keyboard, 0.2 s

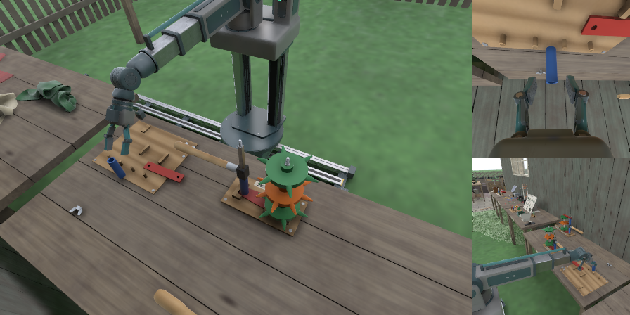R -439 601 569, -25 72 -65, 94 0 -35, 54. Base. Camera 1465, -6 76 64, 100 7 0

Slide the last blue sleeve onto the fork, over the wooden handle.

> a6 f18 s16
